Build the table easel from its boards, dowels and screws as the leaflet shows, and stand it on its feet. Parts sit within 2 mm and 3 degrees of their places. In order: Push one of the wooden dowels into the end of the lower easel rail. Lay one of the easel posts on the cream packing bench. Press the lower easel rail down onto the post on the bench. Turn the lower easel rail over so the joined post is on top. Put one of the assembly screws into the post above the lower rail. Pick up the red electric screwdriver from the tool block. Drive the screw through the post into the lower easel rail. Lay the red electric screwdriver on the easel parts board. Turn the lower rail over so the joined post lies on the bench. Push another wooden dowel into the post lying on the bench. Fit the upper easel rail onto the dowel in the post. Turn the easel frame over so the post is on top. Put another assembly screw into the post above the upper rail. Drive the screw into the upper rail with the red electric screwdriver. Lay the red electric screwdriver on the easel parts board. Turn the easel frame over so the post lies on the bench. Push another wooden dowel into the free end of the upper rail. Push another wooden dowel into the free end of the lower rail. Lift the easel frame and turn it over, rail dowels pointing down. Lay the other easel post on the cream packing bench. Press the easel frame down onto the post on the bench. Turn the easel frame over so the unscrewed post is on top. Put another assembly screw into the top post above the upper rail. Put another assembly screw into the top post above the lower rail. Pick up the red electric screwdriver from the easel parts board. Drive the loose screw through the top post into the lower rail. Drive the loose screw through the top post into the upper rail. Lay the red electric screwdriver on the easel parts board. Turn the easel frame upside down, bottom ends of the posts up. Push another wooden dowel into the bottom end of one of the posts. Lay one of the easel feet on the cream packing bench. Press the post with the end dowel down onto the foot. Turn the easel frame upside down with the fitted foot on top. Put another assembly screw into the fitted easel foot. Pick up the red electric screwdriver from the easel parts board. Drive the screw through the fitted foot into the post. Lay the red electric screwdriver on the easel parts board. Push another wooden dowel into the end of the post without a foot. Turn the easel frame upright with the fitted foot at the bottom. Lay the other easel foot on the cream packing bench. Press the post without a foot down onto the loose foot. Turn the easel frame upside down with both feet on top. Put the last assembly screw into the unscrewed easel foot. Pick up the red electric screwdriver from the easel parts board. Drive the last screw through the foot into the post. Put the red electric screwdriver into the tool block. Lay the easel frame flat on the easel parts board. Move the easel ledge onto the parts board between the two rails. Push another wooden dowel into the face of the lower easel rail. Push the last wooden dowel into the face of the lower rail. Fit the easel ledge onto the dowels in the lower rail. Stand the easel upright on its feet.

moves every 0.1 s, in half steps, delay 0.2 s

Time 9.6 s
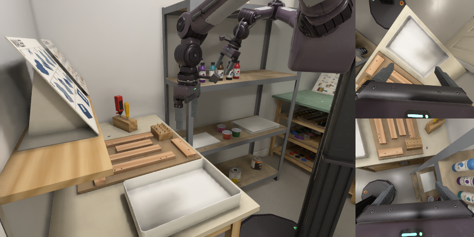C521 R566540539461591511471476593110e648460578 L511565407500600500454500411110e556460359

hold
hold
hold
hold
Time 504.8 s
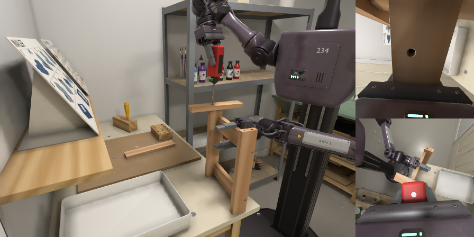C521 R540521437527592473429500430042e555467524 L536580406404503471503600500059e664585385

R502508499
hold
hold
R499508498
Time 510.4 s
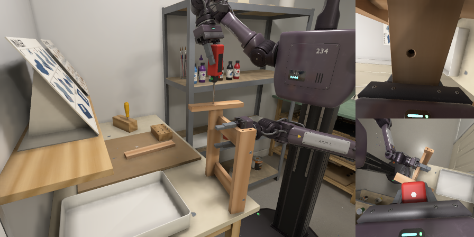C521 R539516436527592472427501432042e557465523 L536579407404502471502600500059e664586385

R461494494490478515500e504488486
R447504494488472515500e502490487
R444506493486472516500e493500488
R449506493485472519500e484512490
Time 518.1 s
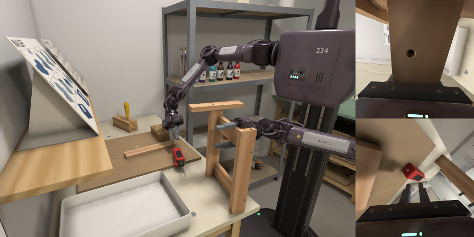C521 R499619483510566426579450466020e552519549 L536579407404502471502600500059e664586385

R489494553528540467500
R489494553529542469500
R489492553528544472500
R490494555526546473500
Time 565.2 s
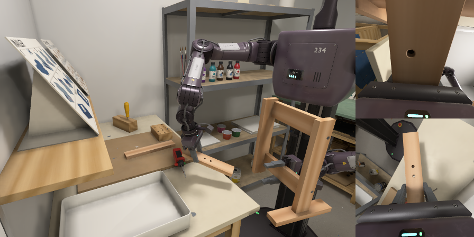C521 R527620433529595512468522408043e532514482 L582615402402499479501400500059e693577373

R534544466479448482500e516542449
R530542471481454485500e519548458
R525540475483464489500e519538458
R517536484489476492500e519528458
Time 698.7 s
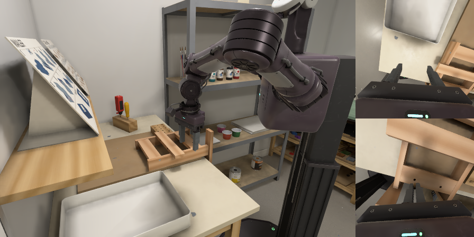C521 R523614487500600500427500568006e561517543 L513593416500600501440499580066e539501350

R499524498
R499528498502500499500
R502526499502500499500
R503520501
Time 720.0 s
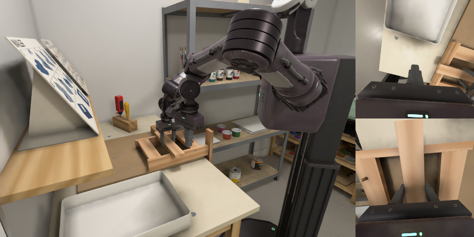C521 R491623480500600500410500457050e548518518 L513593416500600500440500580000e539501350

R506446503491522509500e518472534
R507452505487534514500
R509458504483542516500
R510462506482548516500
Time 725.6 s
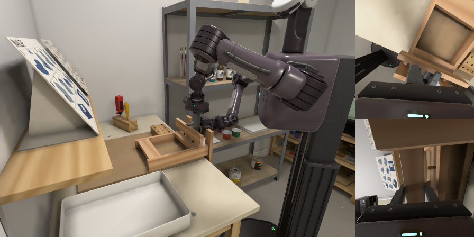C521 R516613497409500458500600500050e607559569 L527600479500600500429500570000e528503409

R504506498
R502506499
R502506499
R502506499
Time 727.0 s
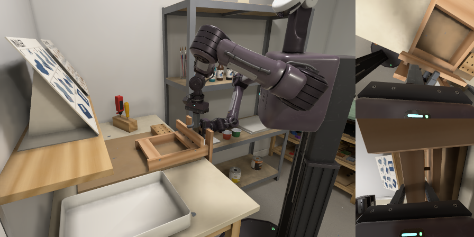C521 R516616498409500458499600500050e606561568 L526601479500600500429500570000e528503409

hold
hold
hold
R504498500
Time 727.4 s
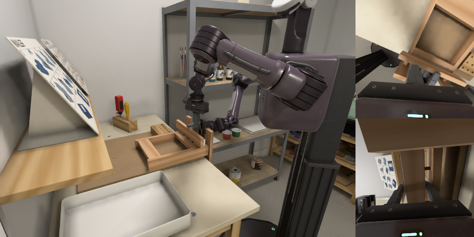C521 R517616498409500458500600500058e606561568 L526601479500600500429500570000e528503409

R510500502
R519500506
R528498510
R536496513e531492507
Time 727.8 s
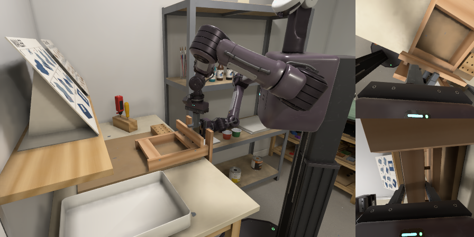C521 R519616499409500458500600500055e608560569 L526601479500600500429500570000e528503409

R536492513e535492506
R530478509e530480509
R519464506
R508454503504498500500
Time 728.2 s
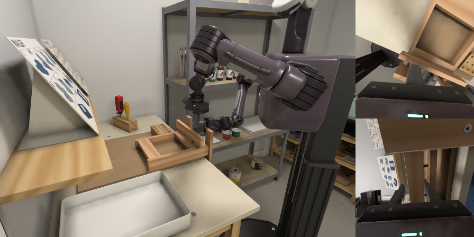C521 R526614502409500458500600500055e615557571 L527601479500600500429500570000e528503409

R500450500512498501460
R496458500525496500460
R494472501538494498460
R492486502546492498500
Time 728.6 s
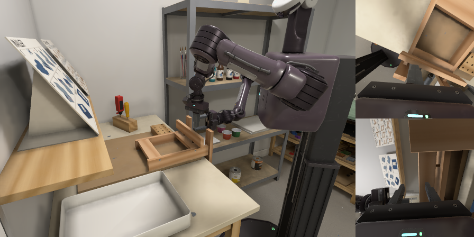C521 R526605503410504457499599510055e622548573 L526601479500600500429500570000e528503409

R490496503554492499460
R489500506555490498468
R489500506555488498500
R489500506555486498500 L501506497
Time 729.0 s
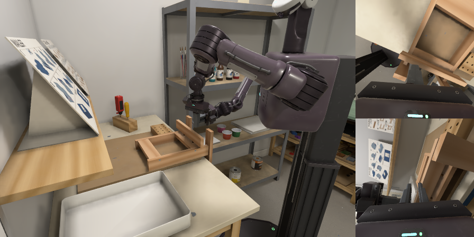C521 R523603504413522456498588547015e629542574 L526601479500600500429500570000e528503409

R489500506555484498500 L503516496
R489498506554480496500 L503520496
R489498506554478494500 L501520497
R491498505552476495500 L501518497
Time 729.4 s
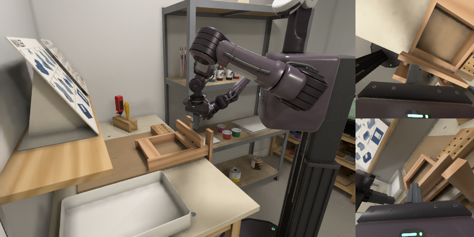C521 R521603506418541459490561579000e631538574 L527604479500600500429500570000e527505409

R491500505550474496500 L502516499
R491500505549472495500 L502510499
R492498506549470495500 L501506497
R492498506546468494500
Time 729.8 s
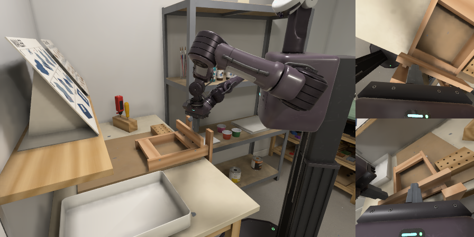C521 R518604507428558463474527593000e628538574 L526607479500600500429500570000e526507410

R492498506545466492500e446492504
R491498505545464492500
R492498506543462491500
R494498505540460490500
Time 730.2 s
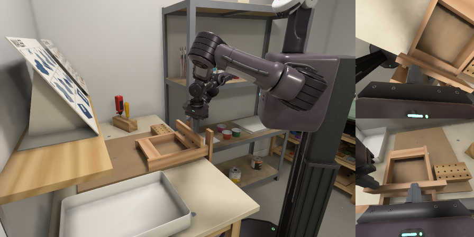C521 R516603509439573469451496587000e618536575 L526608479500600500429500570000e526508410

R492496506538460491500
R492496506537458489500
R493496508535456489500
R494496505532454488500
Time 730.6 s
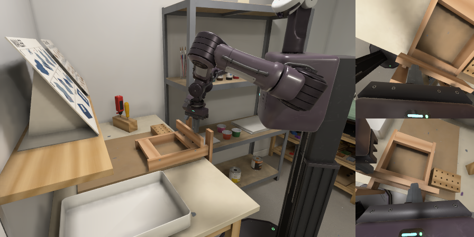C521 R514603511454585475426478563000e605534573 L526608479500600500429500570000e526507410

R494496505531454486500e432472479
R494496505530454484500
R493494508528452485500
R495496507524450485500
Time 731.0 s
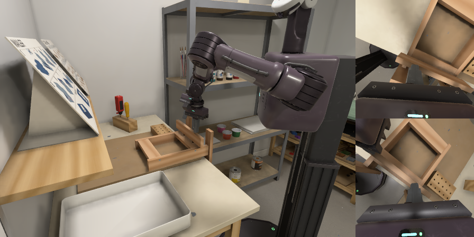C521 R512602513471594483407476527000e591528569 L526608479500600500429500570000e526508410

R495496507520450483500e443456464
R494494505519450481500e443434456
R492494506520452483500e443432447
R495502507517458484500e449456450
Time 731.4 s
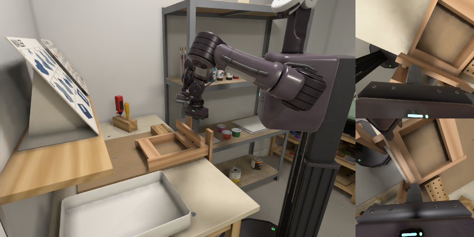C521 R510602515488599491402487486000e579519561 L526608479500600500429500570000e526507410

R497510506513466486500e459480461
R500518504509478491500
R501522502504488495500
R502520499502494499500
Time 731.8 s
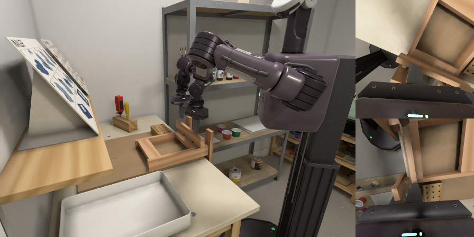C521 R509604517499600499408499460000e571513553 L526608479500600500429500570000e526507410

R501514497
hold
hold
hold
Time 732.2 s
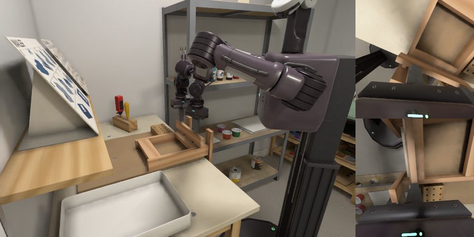C521 R509607517500600500410500457000e570514552 L526608479500600500429500570000e526507410

hold
R504500498 L504500498
R504504498 L504504498
R501510497 L503508496
R501512497 L503512496
R503512496 L501512497
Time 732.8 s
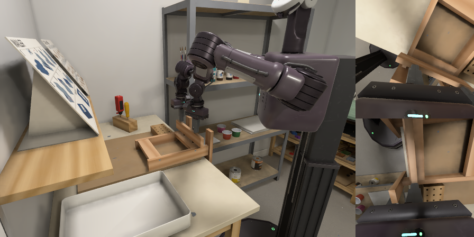C521 R509608517500600500409500458000e570515552 L527608479500600500429500570000e526508411

R504512498 L501510497
R504510498 L501508497
R504510498 L503512496
R504514498 L503514496
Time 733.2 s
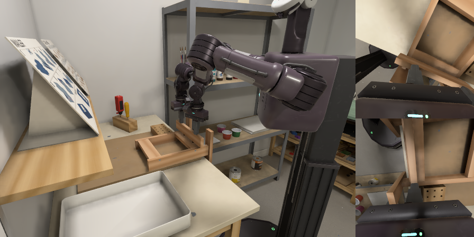C521 R509611517500600500409500458000e569516552 L527611479500600500429500570000e526509411

R502518499 L501516497
R502520499 L501518497
R504520498 L503520496
R504524498 L503522496
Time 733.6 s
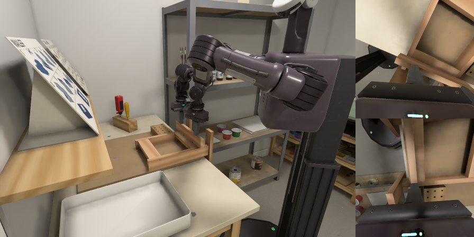C521 R509612517499600500409499458000e569517552 L527612479499600500429500570000e525510411

R502526499 L501524497
R504528498 L503526496
R504530498 L503530496
R504532498 L501532497
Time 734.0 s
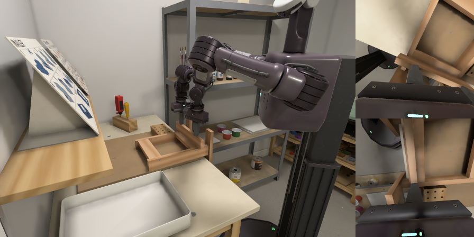C521 R509613517499600500409499458000e569517552 L527613479499600500429499570000e525511412

R504534498 L501532497
R504538498 L501536497e497512504
R504538498 L501538497
R504538498
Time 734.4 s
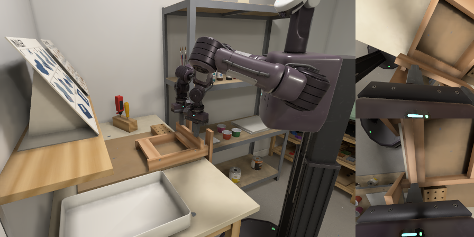C521 R509614517499600500409499458000e568518552 L527614479499600500429499570000e525511412

hold
hold
R504532498 L503528496
R504524498 L503518496
R504510498 L502500495
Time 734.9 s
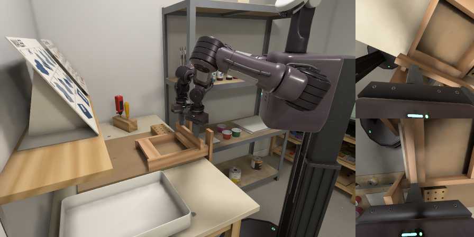C521 R509614517499600500409499458000e568518552 L527614479499600500429499570000e526511412

R504494498500500500540 L500478487502502499500
R504482498 L497458468
R504472495 L497450447500502500500
R510478485 L493458422500506500500
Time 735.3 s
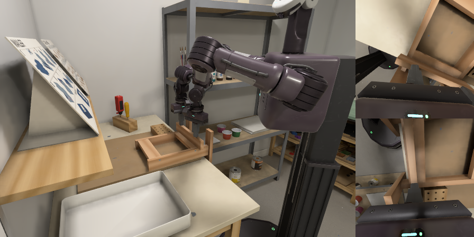C521 R509613517500600500409500458000e569517552 L526611477500600500429500571000e525508407

R515492476e494492492 L487468405500506500500e500470414
R515500465 L482474397500506500500e505474407
R517500455 L480476398500508500500e511480404
R521502450 L481478395500508500500e518486400
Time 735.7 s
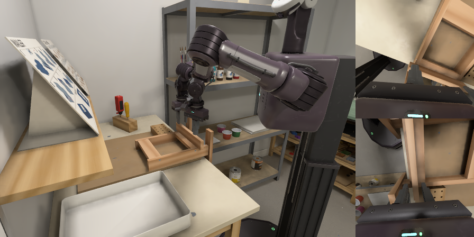C521 R511610514500600500409500458040e569515552 L523603460500600501432499573000e526501388

R524502451 L484478396498506501500e524490404
R523504454 L484478396497506499500e530494407
R520508460 L483478398499506498500e536500409
R513520473 L484480409500506500500e536504418
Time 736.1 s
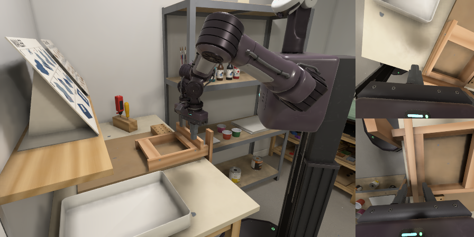C521 R515610504500600500409500458040e567515550 L519598437500600501436499577000e532499366

R509530486 L486482422498506501500e532506436
R504536495 L492488446e522504461
R503538501 L497492468
R502538504 L500496487
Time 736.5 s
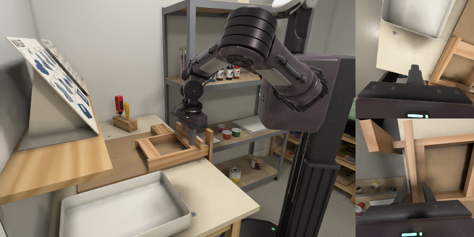C521 R517615498500600500409500458040e565518548 L516593417500600501440499580000e540500350

R501534502
R503524501 L503500501500502500500
R503514501500500500500
R502506499 L503498501500500500500
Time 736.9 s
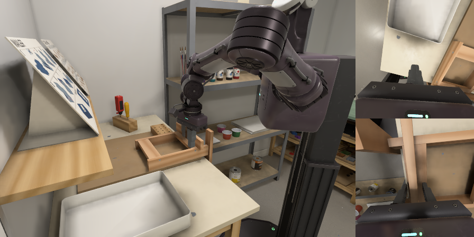C521 R517623499500600500409500458040e563522548 L516593415500600500440500580000e541500348

hold
hold
R503500501500500500460
hold
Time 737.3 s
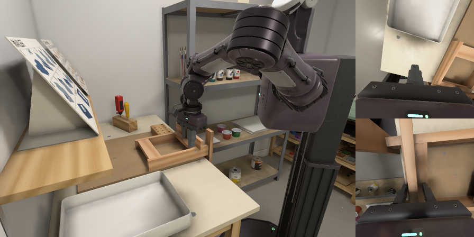C521 R517625499500600500409500458040e563523547 L516593415500600500440500580000e541500348

hold
L502500499
hold
hold
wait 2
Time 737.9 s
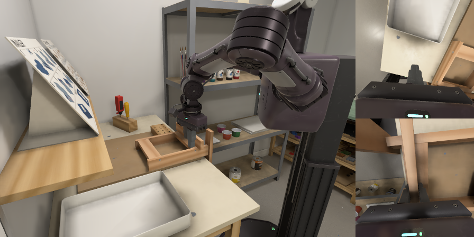C521 R518625499500600500409500458018e563523547 L516593415500600500440500580000e541500348

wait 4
L501500502
hold
L503498501
L503498501
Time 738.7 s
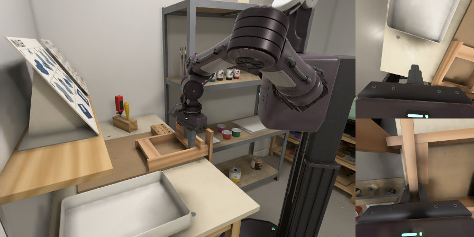C521 R518625499500600500409500458018e563523547 L515593415500600500440500580000e541500349

hold
R500496500
R500492500
R500484500
R499470498
R501454497
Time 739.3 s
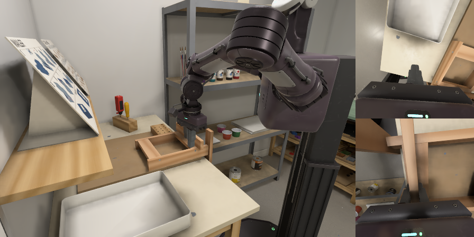C521 R518624499501600500410501457018e563523547 L515593415500600500440500580000e541500349

R501442497
R502430499
R502430499
R499436498e514472504
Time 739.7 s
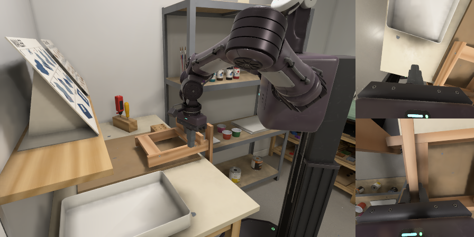C521 R518614499502600501410503458018e564518548 L515593415500600500440500580000e541500349

R499440498e512464498
R499440498e515462499
R502438499e517470502
R501436497497500506500e519474506
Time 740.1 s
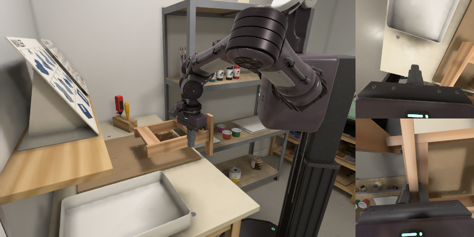C521 R517602499502600501409503458018e567510547 L515593415500600500440500580000e541500349

R490434494494500514500e523476510
R475430491491502525500e531482520
R455422483484502538500e542490532
R441416477479502550500e548498540
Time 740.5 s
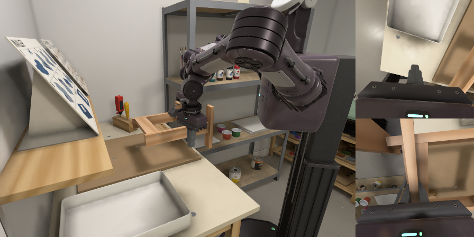C521 R515589498495600498409494458018e571505549 L515593415500600500440500580000e541500349

R432418474474502559500e553510545
R431428475473502561500e546522541
R431450475474502559500e536536538
R431470473474502559500e524548533
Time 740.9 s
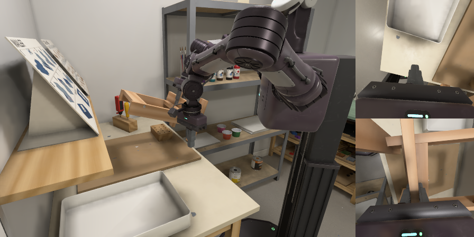C521 R500574492458589483419454464018e581506558 L515593415500600500440500580000e541500349

R434488474474502559500e518560529
R437502474475502556500e509570525
R446524479477502551500e497572515
R452542482478502548500
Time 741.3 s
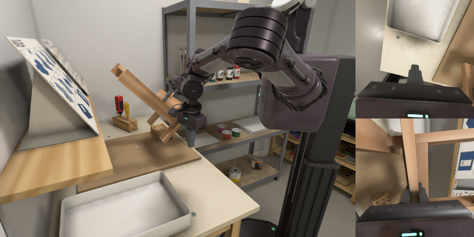C521 R485572486427561470444421475018e585518564 L515593415500600500440500580000e541500349

R459564486479502542500
R464578487482504539500
R466586486484504538500e445592464
R468584485484502538500
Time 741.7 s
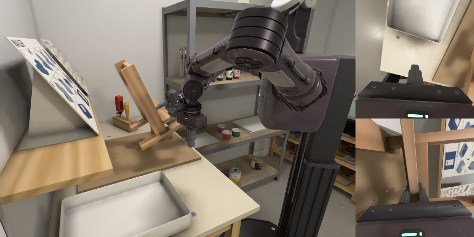C521 R474587483412532465471405488018e580535563 L515593415500600500440500580000e541500349

R474576484486502534500
R481568485488502529500
R489550488491500523500
R497536490494500514500
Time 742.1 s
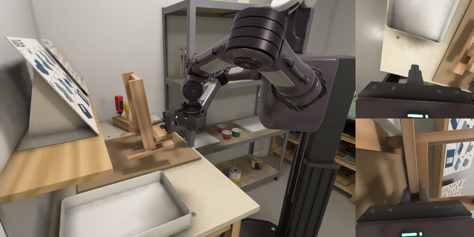C521 R466606481407507465493400498018e570555552 L515593415500600500440500580000e541500349

R502526495
R504522495
R504518498e489518479
R504518498
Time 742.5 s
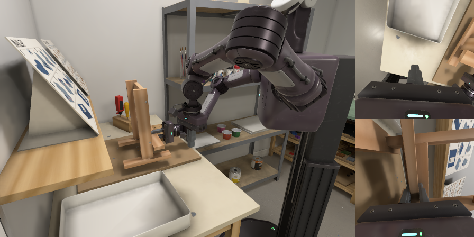C521 R465614480406503465497400500018e569563547 L515593415500600500440500580000e541500349

R502516499
R502516499498500505500
R504514498
R505512502
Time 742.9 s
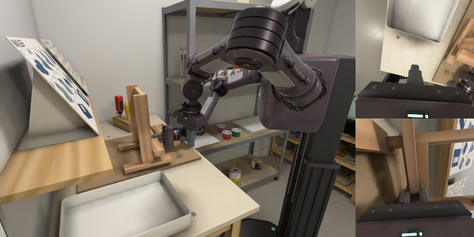C521 R465620479407502464498400500018e568566544 L515593415500600500440500580000e541500349

R503506501
R503504501
R502502499
hold
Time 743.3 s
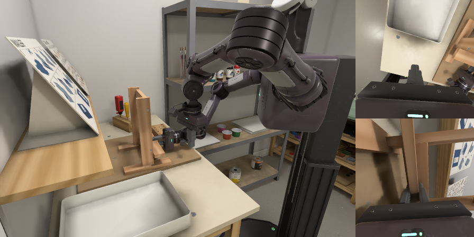C521 R466622479407500464500400500018e568569542 L516593415500600500440500580000e541500349

hold
hold
R502498499
R502498499498500501500
hold
hold
R502500499
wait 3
R501498497
hold
R501500497500500500519
hold
hold
